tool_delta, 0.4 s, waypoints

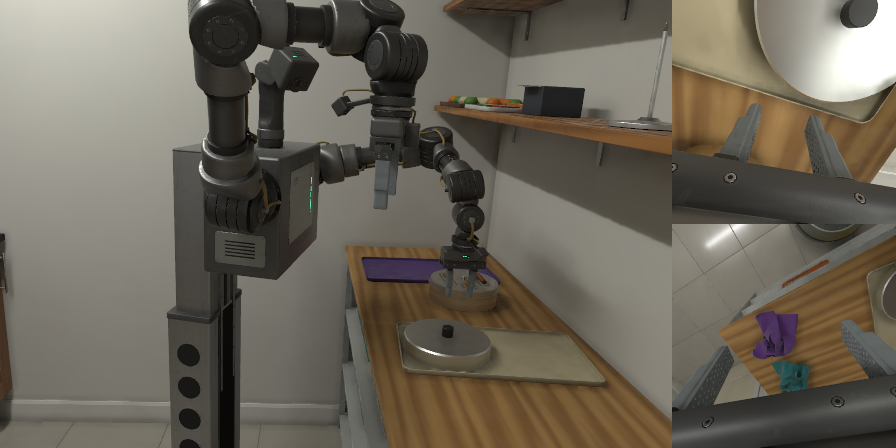R 87 159 846, 0 100 0, 21 0 98, 110. L 352 508 1349, 0 100 0, -100 0 -5, 46. Base. Camera 624, 1 24 97, 100 -5 0

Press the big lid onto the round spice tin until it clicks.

R500500500 L593544505500500500500 B500500500
